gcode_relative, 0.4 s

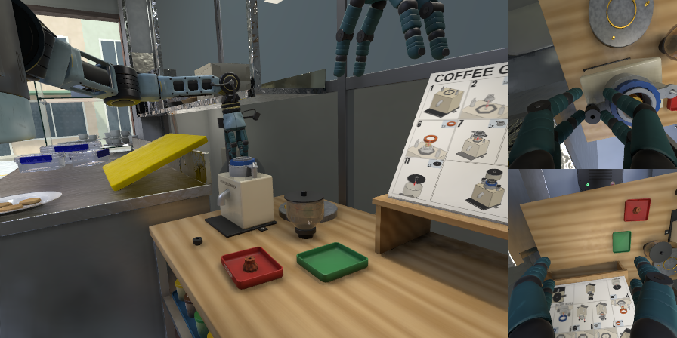R 564 -78 389, 0 0 -100, 0 100 0, 112, tips 19 -66 131, 19 66 131, -19 66 131, -19 -66 131. L 537 497 207, 8 -1 -100, -10 -100 0, 27, tips 19 22 131, 19 -22 131, -19 -17 130, -19 19 131. Base. Camera 256 -387 324, 35 92 -18, 93 -36 -6

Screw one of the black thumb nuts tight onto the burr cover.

T2 G91 G1 X-5.0 Y12.2 Z0.5 A0.1 B0.1 C41.8 S30.9
T2 M100 (middle) 0.0 -4.7 1.1
T2 M100 (ring) 0.0 3.8 0.5
